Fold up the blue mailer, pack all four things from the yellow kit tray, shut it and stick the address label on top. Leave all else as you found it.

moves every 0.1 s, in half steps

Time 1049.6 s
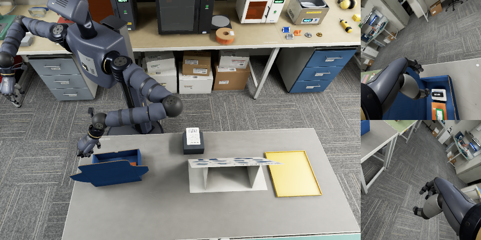C556 R273736442500600500492500400025t515519624i515575626m506544574r490540566l479539560e262686546 L393738367500600500583500556054t515488625i523419626m507418625r490460566l478461559e493683395

B500500584
B500500583
B500500580
B500500576
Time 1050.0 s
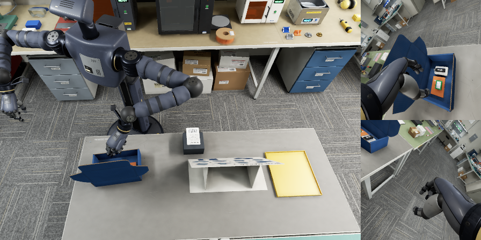C556 R290736414500600500517500401025t515519624i515575626m506544574r490540566l479539560e253686512 L425738371500600500567500574054t515488625i523419626m507418625r490460566l478461559e514683423

B500500573
R499500501 B500500569
L497500500 B500500565
B500500560
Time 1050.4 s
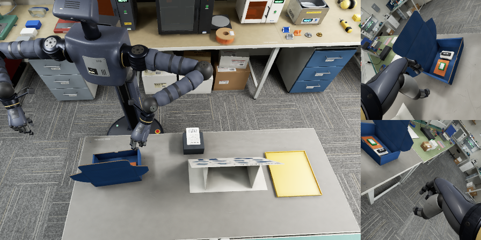C556 R309736395500600500537500407025t515519624i515575626m506544574r490540566l479539560e253686483 L450739380500600500550500587054t515488625i523419626m507418625r490460566l478461559e527683449

B500500556
R499500501 B500500550
B500500544
B500500538
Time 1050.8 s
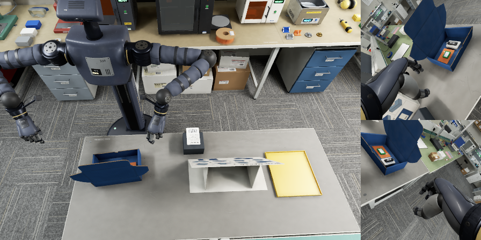C556 R325736383500600500551500414025t515519624i515575626m506544574r490540566l479539560e257686461 L467739390500600500536500593054t515488625i523419626m507418625r490460566l478461559e532683470

B500500533
B500500526
R499500501 L499498499 B500500520
B500500513
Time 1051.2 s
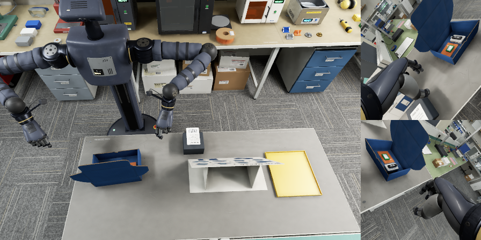C556 R334736378500600500557500418025t515519624i515575626m506544574r490540566l479539560e260686450 L475738396500600500529500596054t515488625i523419626m507418625r490460566l478461559e534683481

L497500500 B500500506
L497500500
hold
hold
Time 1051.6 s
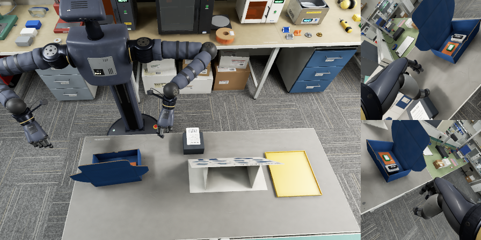C556 R335736377500600500558500419025t515519624i515575626m506544574r490540566l479539560e260686449 L476738397500600500527500596054t515488625i523419626m507418625r490460566l478461559e534683483

hold
Ri500501500m500500501
Rt500495501i500507501m499500507r500499502
Rt500485502i502517502m498507527r500498516l501497507
Rt500476500i504522500m498533545r497517545l500503530
Rt500475498i505523497m498556542r496551553l496530547
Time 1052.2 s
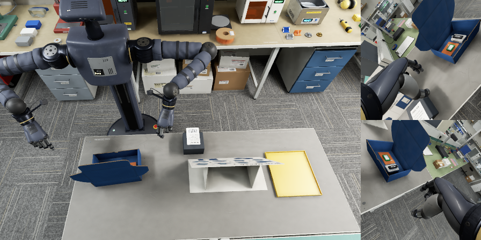C556 R335736377500600500558500419050t515505626i517591627m505550602r490539585l481536570e260686449 L476738397500600500528500596054t515488625i523419626m507418625r490460566l478461559e534683482

Rt500483497i504515497m499549524r496565537l490559537
Rt500491498m501533506r500545513l492556515
Rm500515500r501523499l497535497
Rr501509498l501515494
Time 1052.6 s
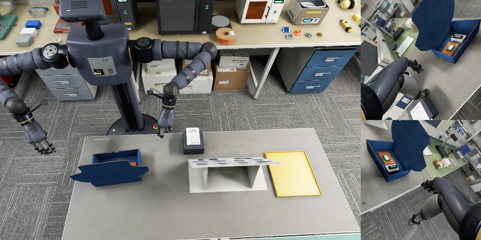C556 R335736377500600500558500419096t515488623i521606624m504603626r487600623l471596607e260686449 L476738397500600500528500596054t515488625i523419626m507418625r490460566l478461559e534683482

R505494493500502497500t500510501i500495501m500495499r500498499l502488503 L499500496499500501500
R519472464505512488500t500512501i500488501m500489499r500489500l502490504 L497504476493500501500
R534450434511524476500t500515501i500487501m500488500r500488500l500492503 L497506455487498504500
R542440419514528471500t500513500i500488500m500487500r500489500l500493501 L496508442484498503500
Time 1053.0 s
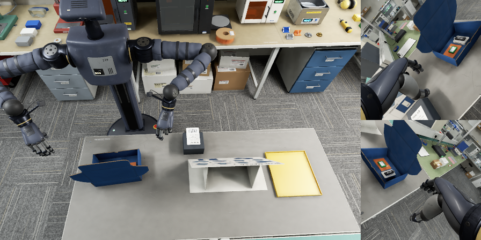C556 R339730370509600503551498414080t515500624i521595625m504596625r487594622l473590609e263687443 L475739392499600495527505596054t515488625i523419626m507418625r490460566l478461559e534683479

R542440419514530471500t500513500i500488500m500487500r500489500l500487500 L495510440483500505500
R541438423511530471500t500513500i500489500m500488500r500488500l500488500 L493508444483500505500
R541438426510530472500t500512500i500489500m500488500r500488500l500497500 L494506446483498505500
R542440427510528472500t500510500i500489500m500489500r500489500l500497500 L493506444483498505500
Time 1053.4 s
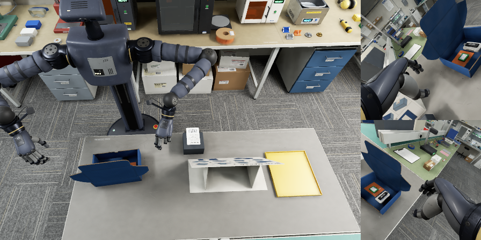C556 R349717353532595508530498405051t515515624i521581626m504581625r487580622l472577609e270689428 L474741379495599483526517595054t515488625i523419626m507418625r490460566l478461559e533685472

R549448429511526474500i500496500m500498500r500495500l500501500e544490439 L493508444483498505500
R565462441510522478500t499500500i500497500m500498500r500497500l500497500e548492440 L494508443483498505500
R580474457505516485500t500503500i500496500m500498500r500498500e552498442 L494508443483500505500
R589492476503510492500t501513497i500491498m500494499e552500447 L493508444484500503500
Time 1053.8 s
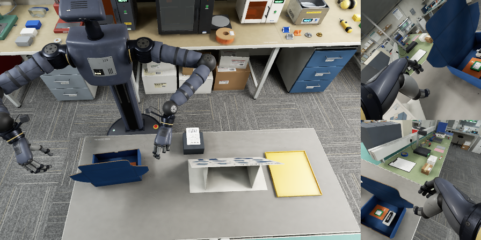C556 R363708341548587509515502401040t515520624i521574626m504575625r487574622l472576609e280688415 L472742366492596472525529592054t515488625i523419626m507418625r490460566l478461559e532688465

R593504489t501503500i500498500m500499500 L494508446483498502500
R594510493t500498500m500499500 L494506446481498503500
R587512497 L495508450484498503500
R552508498 L496504469490500504500
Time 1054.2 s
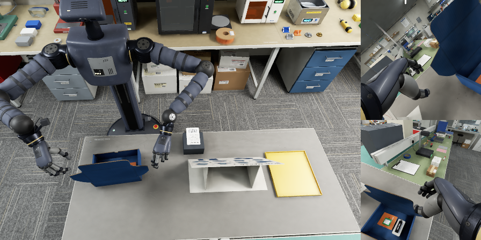C556 R383710338549587509513502401034t515523624i521572625m504573625r487573622l472575609e292688405 L471744355490591461523541589054t515488625i523419626m507418625r490460566l478461559e529693458

hold
R497498503499500499500
hold
R499500501
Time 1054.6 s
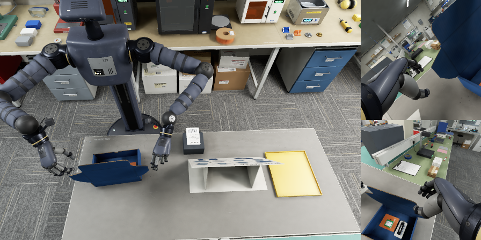C556 R384710339549587508513502401035t515522624i521572626m504572625r487573622l472575609e293689404 L470744353489591459523543588054t515488625i523419626m507418625r490460566l478461559e529694457

hold
R503502497 L503502497
R503502497 L504500499
hold
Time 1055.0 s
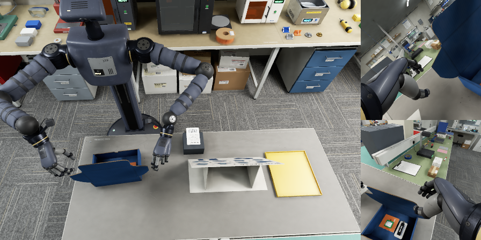C556 R385710338549587508513502401035t515522624i521572626m504572625r487573622l472575609e294689404 L471744353489591459522542588054t515488625i523419626m507418625r490460566l478461559e529694457

L500500500
hold
Ri500499500r500499500
R506512503t500504501i500494500m500496501r500494500l500496500
R515532508497500500500
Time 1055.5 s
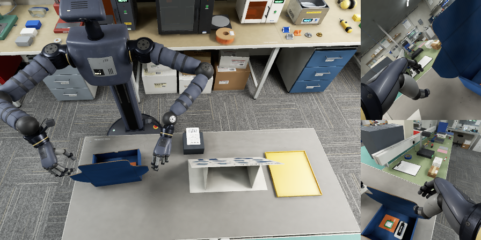C556 R385711338549587508513502401034t515522624i521571626m504572625r487571622l472574609e294689404 L471744353489591459523542588054t515488625i523419626m507418625r490460566l478461559e529694457

R522544507t500504500i500494500m500495500r500494500l500495500
R524544505t500506500i500494500m500494500r500494500l500495500
R524542503t500506500i500494500m500494500r500494500l500495500
R524544505t500505500i500494500m500494500r500494500l500495500
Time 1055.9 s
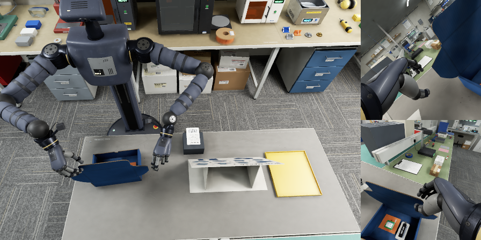C556 R390721339549587507513501401020t515529625i521563626m504565626r487563622l472568609e296694403 L471744353489591459523542588054t515488625i523419626m507418625r490460566l478461559e529694457

R524542505t500505500i500494500m500494500r500494500l500494500e510512496
R522542504t500505500i500494500m500494500r500494500l500494500e514516495
R517530501t500505500i500494500m500494500r500494500l500494500e509512498
Rt500506500i500493500m500494500r500494500l501494500e504508499
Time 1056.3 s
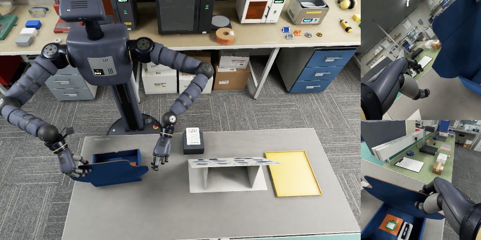C556 R395729340549587507513501401007t515535625i521556626m504557626r487556622l472561610e299697402 L471744353489591459523542588054t515488625i523419626m507418625r490460566l478461559e529694457

Rt500506500m500494500r500495500l501494500
Rt500506499m500495499l500494500
Rt500507498i500494498m500498499r500498499l500492500
Rt502519492i499488495m501496497r501496498
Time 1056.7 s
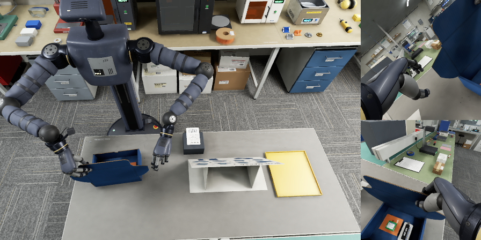C556 R395729340549587507513500401000t515537625i521552626m504553626r487552622l472553610e299698402 L471744353489591459523542588054t515488625i523419626m507418625r490460566l478461559e529694457

Rt503529486i498483492m501493496r501495497
Rt504531485i498483492m501493496
R498500504482502498500i497482492m500492496
R497502511456502494500
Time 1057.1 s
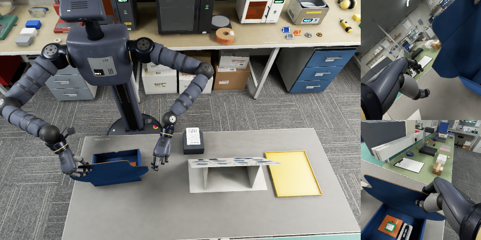C556 R395729340550587502513495401000t516540624i521552626m504552625r487552622l472549610e297698403 L471744353489591459523542588054t515488625i523419626m507418625r490460566l478461559e529694457

R498504518441500491500i498481491
R500508518435500491500t503529486i497480491
R501512516435500491500
R501514513438500491500
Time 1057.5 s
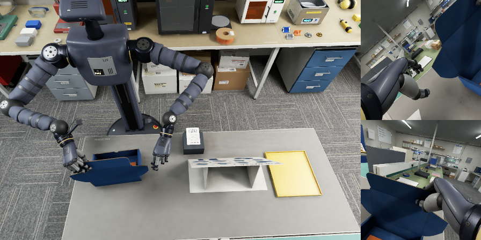C556 R395730342555576465511452413000t516540624i521552626m504551625r488550621l472549610e292712412 L470744353489591459523542588054t515488625i523419626m507418625r490460566l478461559e529694457

R502516509441500491500
R503520506444500492500
R503520506447500492500
R501520504455502495500
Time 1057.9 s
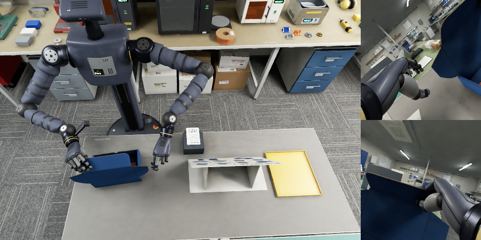C556 R395731343559553439508421439000t516540624i521552626m504551625r488550621l472549610e294733426 L471744353489591459523542588054t515488625i523419626m507418625r490460566l478461559e529694457

R501518501465502497500
R501518499472502496500t502529486i498479490m501494497r500498499e552574561
R500520497473502494500e552562555
R499520496473502497500e539542537
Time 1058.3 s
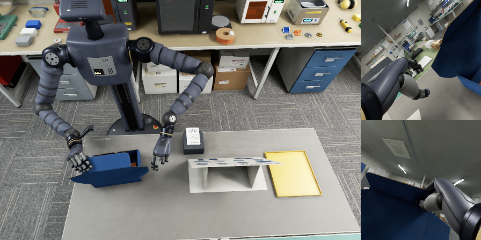C556 R395732343560536429505409459000t516541624i520553626m504552625r487551621l472549610e303747437 L471744353489591459523543588054t515488625i523419626m507418625r490460566l478461559e529694457

R500524494468504497500e511506498
R500528494459502494500t502527487i499477490m500492496r501496499
R497532494449500492500
R498534491442500493500
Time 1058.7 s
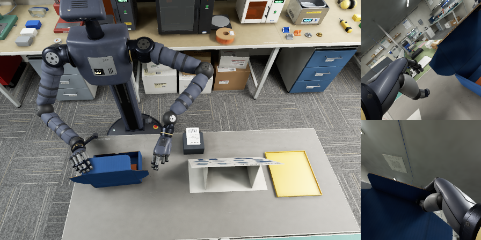C556 R395734343560511421501401487000t516542624i520554627m503553625r487552622l472549610e304746433 L471744353489590459523543588054t515488625i523419626m507418625r490460566l478461559e529694457

R502534493444498494500
R502526496466498495500i498476489m502491495r501495498
R500516497489498499500
R499512499
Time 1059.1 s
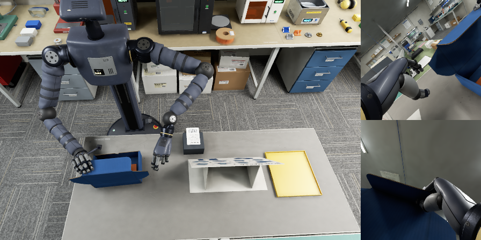C556 R395736342560487421498401515000t516541624i522553627m504553625r487552622l472549610e311744426 L471744353489591459523543588054t515488625i523419626m507418625r490460566l478461559e529694457

hold
R501512499503500500500
hold
R502510496508500500500t501519492i498483493m500494497r501496498
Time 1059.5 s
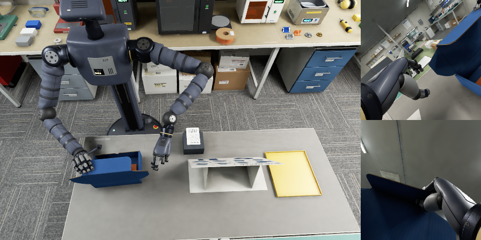C556 R395736342560487421498401515000t516541624i522553627m505553625r488552622l472549610e311744427 L471744353489590459523543588054t515488625i523419626m507418625r490460566l478461559e529694457

R500500494531500504500t500506498i499495498m500498499r500499500
R502492496553500508500t500499500i498501500m500501500r500501500l500501500
R501488499560500510500t499499500i496503501m500502500r500502500l500503500e469516549
R501488499559500509500t499496500i499503500m500503500r500504500l500504500e498534558
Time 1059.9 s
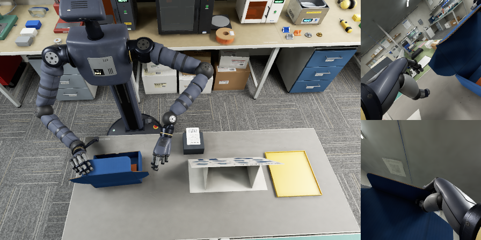C556 R395735341560514421502401484001t517540624i523557627m505555626r487554623l472550610e305746433 L471744353489591459523543588054t515488625i523419626m507418625r490460566l478461559e529694457

R503492497548500508500t499495500i499503499m500503499r500503499l499505500e526544555
R501492499531498504500t499487500i499513497m500512499r500514499l499517500e535536541
R500490500520498501500t499479500i499520497m500517499r500517500l500525500e513512515
R500488500517500501500t499476500i499518499m500518500r500520500l500523501e482484484
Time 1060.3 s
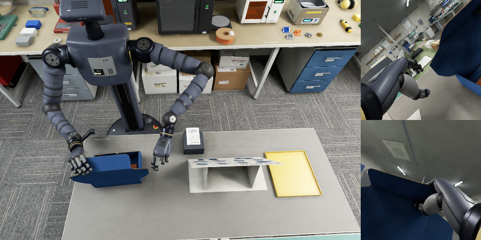C556 R395734341560536429505409459024t515528624i522568625m505566625r487566622l471566610e309752441 L471744353489591459523542588054t515488625i523419626m507418625r490460566l478461559e529694457

R500492497518500502500t500484500i499515500m499514500l500515500
R500496497518500502500i500507501m499510500r500510499l501509499
R499496496520500504500t500498500
R490488498528500504500
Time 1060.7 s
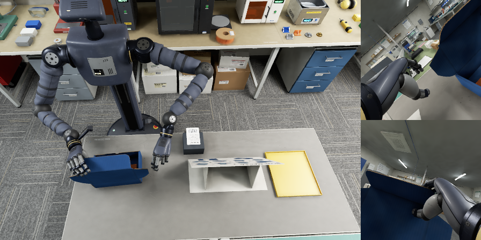C556 R395733341559546434507416447054t515512624i521582625m504581625r487581621l472583610e301743432 L471744353489591459523542588054t515488625i523419626m507418625r490460566l478461559e529694457

R475478499537500505500r500501500
R450472505532500506500
R429468513520500504500
R412470513515500502500e420420521
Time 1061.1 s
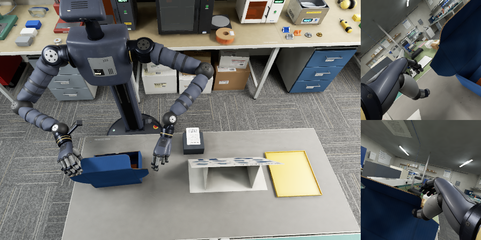C556 R385728342557561445509429430055t515512624i521582625m504582625r487582621l472584609e286725426 L471744353489591459523542588054t515488625i523419626m507418625r490460566l478461559e529694457

R404472504515500502500e422414527
R401482489517498504500e432410529
R402498478518496508500
R422526476516496526500
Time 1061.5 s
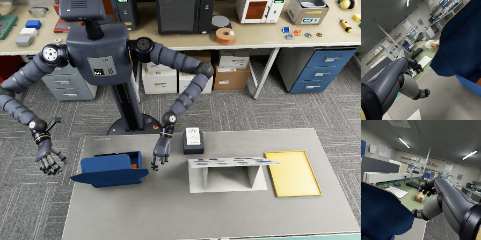C556 R365725341555569454512438422055t515512624i521582625m504582625r487582621l472584609e272706432 L471744353489591459523542588054t515488625i523419626m507418625r490460566l478461559e529694457

R450560480510492547500
R474582486508488560500
R485586489505486563500
R493560493505490544500 L500500500
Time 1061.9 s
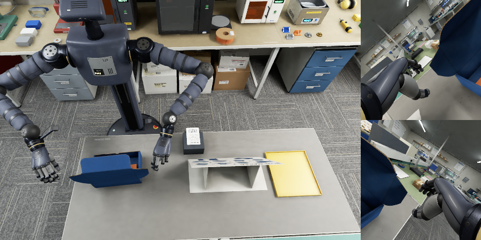C556 R356741338528588462539453421055t515512624i521582625m504582625r487582621l472584609e272696427 L471744353489591459523542588054t515488625i523419626m507418625r490460566l478461559e529694457

R497524497502496520500
hold
hold
hold
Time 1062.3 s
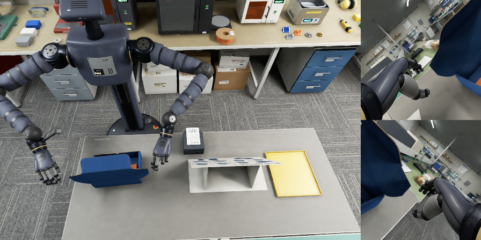C556 R355744338520591463545458421055t515512624i521582625m504582625r487582621l472584609e273695425 L470744353489591459523542588054t515488625i523419626m507418625r490460566l478461559e529694457

hold
hold
L501500501
hold
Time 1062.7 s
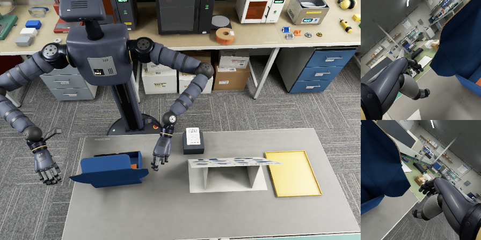C556 R355744338520591463545458421055t515512624i521582625m504582625r487582621l472584609e273695425 L471744353489591459523542588054t515488625i523419626m507418625r490460566l478461559e529694457

hold
L500500500
hold
R507502493499500499500 L496502490
R525506477497502497500 L485506468496502501500
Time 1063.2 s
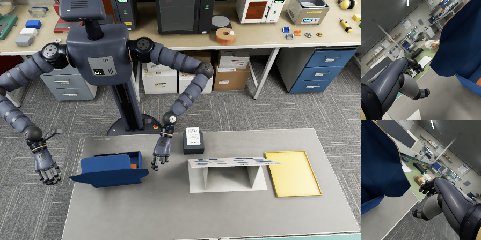C556 R356744337521590463545457421055t515512624i521582625m504582625r487582621l472584609e274695424 L470744352489591459523542588054t515488625i523419626m507418625r490460566l478461559e528694456

R542512462493504495500 L473510446493502501500e478518452
R548514454492504494500 L469514436493502501500e473522446
R545514460493502495500 L470510440491502502500e471524450
R541508474494502497500 L470508455494502503500
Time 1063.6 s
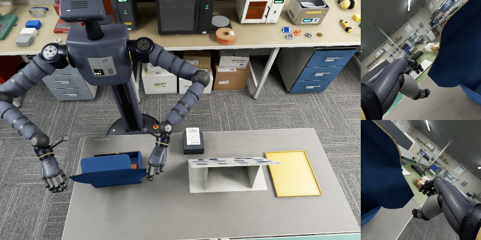C556 R365747328523588458541453422055t515512624i521582625m504582625r487582621l472584609e282702417 L464747340487588455524547585054t515488625i523419626m507418625r490460566l478461559e523698446

R537502491 L469504469496502501500
R531500504e518508487 L469500487
R522498510e509502492 L474500504
R515498519501502499500 L479500516501500501500
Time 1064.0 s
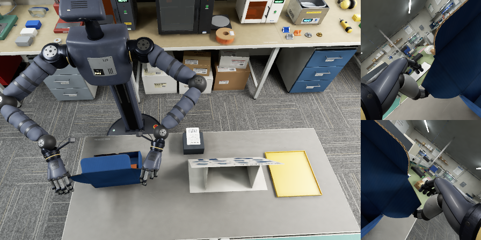C556 R371747328523587457540451423055t513512624i521582625m504582625r487582621l472584609e286705414 L458747336486587453524549584055t515488625i523419626m507418625r490460566l478461559e520701441

R511500530504500499500 L485500525503500503500
R509500537507498496500t504501501 L484500533505500506500
R514500539512498492500t507502501 L481500536508500509500
R519502539518498490500t509503501 L476502536515502513500t507498500
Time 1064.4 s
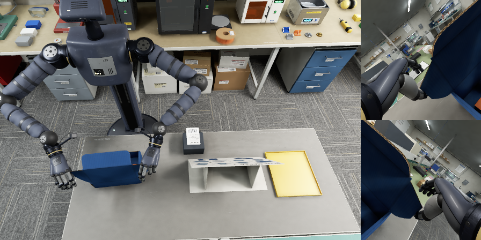C556 R373748334525589461540454420058t508509624i521582625m504582625r487582621l472584609e284704416 L456748342484589457522546586057t509490624i523419626m507418625r490460566l478461559e521701444

R526502538522496488500t511505501 L467502532520506517500t509497500
R531504534528494486500t512506500 L462502526524506521500t510497500
R527506524528494486500 L466504520523506520500t508497500
R514502512t506504500 L478502509t506497500
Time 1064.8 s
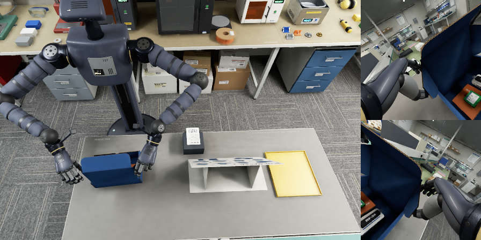C556 R378749342535591479539465415054t517513624i521582625m504582625r487582621l472584609e284701414 L449749349470591472521535591055t515489624i523419626m507418625r490460566l478461559e522697443

L491500502504500504500
Rt503502500 L497498503
Rt502501500
Lt503498501
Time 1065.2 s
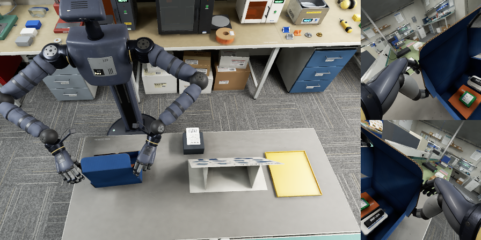C556 R379749342536591480539466414053t518513624i521582625m504582625r487582621l472584609e284701414 L448749349469591474521534592054t517488624i523419626m507418625r490460566l478461559e521696442

R506498500507502499500t501501500 L496498498506498500500t502498501
R516494499523504498500t501500500 L486494496521496505500
R524490500534508499500t501500500e532462463 L478490496534492507500t501498500
R527488500537508499500t501500500 L476488495538490509500e477456456
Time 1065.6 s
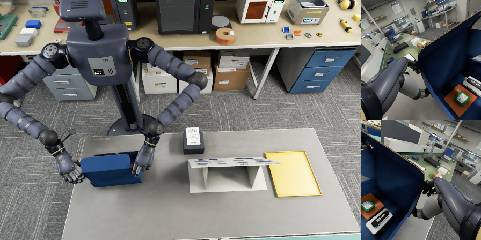C556 R382748343536593492536478409054t516512624i521582625m504582625r487582621l472584609e287697410 L445748349467593485517522596054t516488625i523419626m507418625r490460566l478461559e519692438

R521494508530508500500 L479494503529492509500
R509502519516508499500t501501500 L485500516512492505500t502499500
R501508528496506498500 L491510529496494501500
R497516535476504497500 L495516534479496498500
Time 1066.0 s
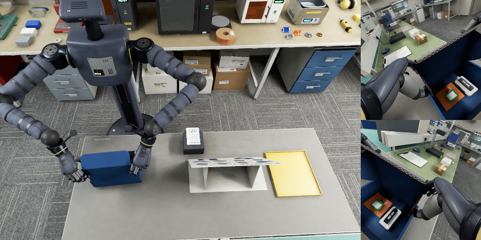C556 R384748346537593501531489406054t515512624i521582625m504582625r487582621l472584609e289696409 L442748352464593493511511599053t516487625i523419626m507418625r490460566l478461559e518690436

R497520538466502495500 L495520537466498495500
R495524537462500494500t502500500 L495524537461500495500t501501500
R498526534461500495500t502499500 L495526534459500497500
R498530531459500497500 L496530531459500497500
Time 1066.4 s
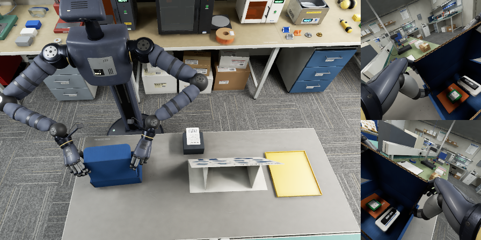C556 R383752352539589476530463412053t515514624i521582625m504582625r487582621l472584609e284708417 L441753358466589469512537592053t515486625i523418626m507418625r490460566l478461559e522703446

R498532531458500495500t501498500 L497532530459500497500
R499534528458500495500i499499500e494574556 L497534530459500497500t501502499e492576556
R499536525459500494500e501572558 L497534527458498495500e486576556
R499538523459500494500t501498500e508574563 L498536521458498495500i501501499
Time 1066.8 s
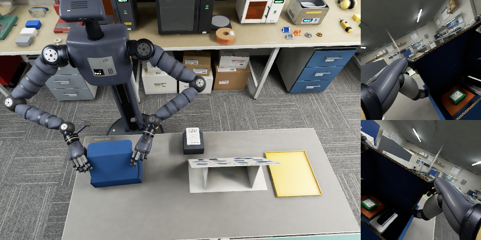C556 R383758357542576451528438427055t515512624i521582625m504582625r487582621l472584609e282723429 L441758363469576443513562577054t515487624i523418626m507418625r490460566l478461559e521719458

R498534518465500497500 L498534518465500497500
R499522511480500499500 L498522510482500498500
Lt502501501i500501500
L500504497499500499500
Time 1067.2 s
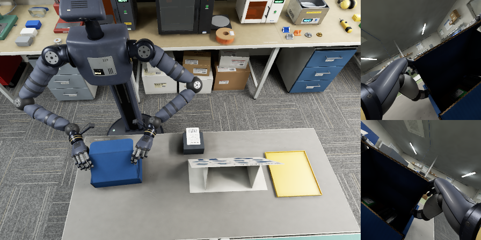C556 R383762359543567439527426438055t515511624i520582625m504582625r487582621l472584609e284731436 L441762365470567432514574566055t515489624i524418625m507418625r490460566l478461559e518727464

Ri501499500 L499502499
Rt502500501 Li500501501
L506496497504502499500t501500500
L527482494519506494500
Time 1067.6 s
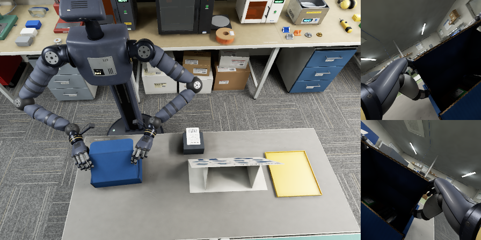C556 R383762359543567440527426438056t515511625i521582625m504582625r487582621l472584609e284731436 L441762365470568433515573567056t515489624i524418626m507418625r490460566l478461559e518726464

Rt502501500 L538466495530506489500t501499500
Rt501502500r500495500l500495500 L538458503537502488500t500499500e541392468
Rt500506499i500496500m500498500 L532460512540496488500t499499500i500499500e533392468
Rt500507499 L521458514543486491500
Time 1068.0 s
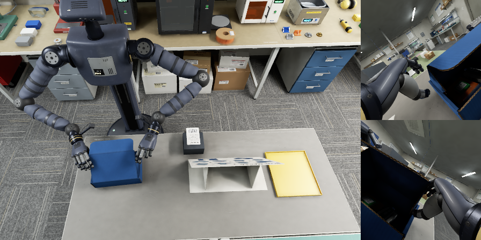C556 R383762359543567440527426438054t515512625i521582625m504582625r487579621l472580609e284731436 L449755366476584452521553582055t516489624i524419626m507418625r490460566l478461559e526706458

Rt500506499r500497500l500498500 L501452516548478494500
Rt501503500m500498500r500497500l500497500 L489448518553474496500
Rt501500500m500499500 L485442519554470494500
L478438517554468491500
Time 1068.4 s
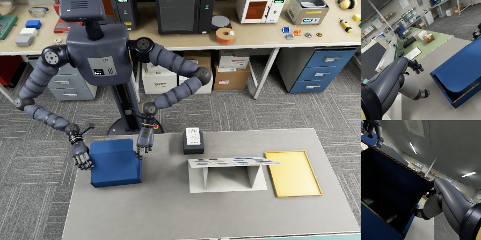C556 R383762359543567439527426438049t514516624i521581626m504579625r487575621l472577609e284731436 L448745371486597482506519598055t515488624i524418626m507418625r490460566l478461559e525694447

Rt501499500i500498500 L458440513549470491500
Rt501499500 L435452505537476493500e437462401
Rm500501500 L410476495e424478404
Rt501499500 L396494489506496497500
